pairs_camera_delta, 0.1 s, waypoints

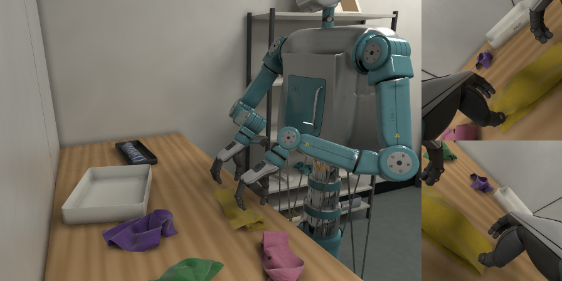R 61 137 1165, 2 96 28, -96 10 -26, 48, tips 14 16 124, 21 78 125, 4 78 126. L 127 189 987, 2 96 29, 96 -10 26, 48, tips 15 -15 124, 21 -78 125, 4 -78 125. Base. Camera 532, -2 -96 -29

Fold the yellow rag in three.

R: position x=-1 y=+0 z=+0 rotation rx=+0.0 ry=-0.2 rz=+0.6 grip=+1 thumb thumb_x=+0 thumb_y=+1 thumb_z=+0 index index_x=+0 index_y=+0 index_z=+0 middle middle_x=+0 middle_y=+0 middle_z=+0 | L: position x=-9 y=+1 z=-2 rotation rx=+0.1 ry=+7.7 rz=+2.3 grip=-1 thumb thumb_x=+0 thumb_y=-1 thumb_z=+0 index index_x=+0 index_y=+1 index_z=+0 middle middle_x=+0 middle_y=+1 middle_z=+0 | base forward=+0 left=+0 turn_left=+0.0
